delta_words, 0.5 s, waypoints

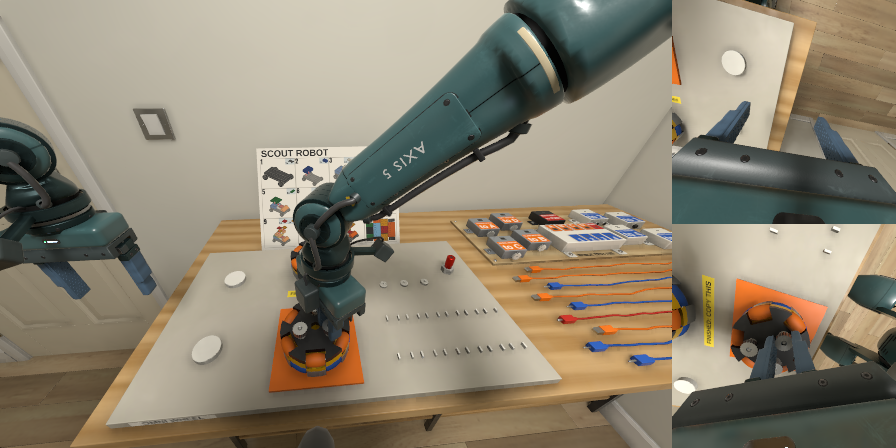R -11 337 225, 0 100 0, 57 0 -82, 22. L -347 269 243, 0 100 0, -100 0 -8, 90. Base. Head -4 32. Camera 427, 0 53 85, 100 0 0

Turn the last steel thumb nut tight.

R away 1 ccw 38 open 15 L right 0 B500500500 E501501
